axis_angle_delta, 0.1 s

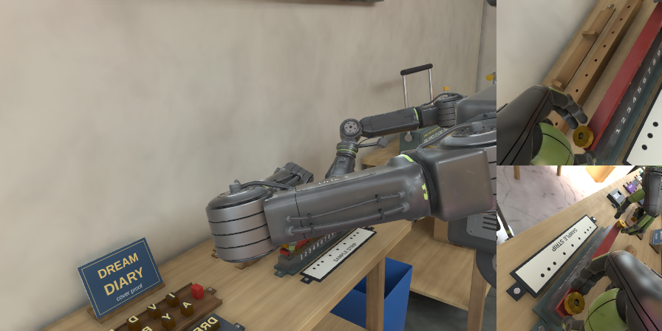R 471 -189 77, 0 0 -100, -22 98 0, 36, tips 15 21 124, 24 72 125, 6 72 125, -10 40 66, -22 39 60. L 468 103 77, -1 0 -100, -87 50 1, 36, tips 15 -21 124, 24 -72 125, 6 -73 125, -10 -40 66, -21 -39 60. Base. Camera -66 756 538, 67 -68 -29, -73 -68 -8

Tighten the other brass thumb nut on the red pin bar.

right position: 0.0 0.1 0.0; rotation: 0.00 0.00 1.00 27.3; thumb: 0.0 0.0 0.0; index: 0.0 0.1 0.0; middle: 0.0 0.0 0.0; little: 0.0 0.0 0.0
left position: 0.2 -0.1 0.1; rotation: 0.01 -0.01 1.00 24.9; gripper: 3.6; thumb: 0.0 0.0 0.0; index: 0.0 0.0 0.0; middle: 0.0 0.0 0.0; ring: 0.0 0.0 0.0; little: 0.0 0.0 0.0
base: 0.0 0.0 0.0
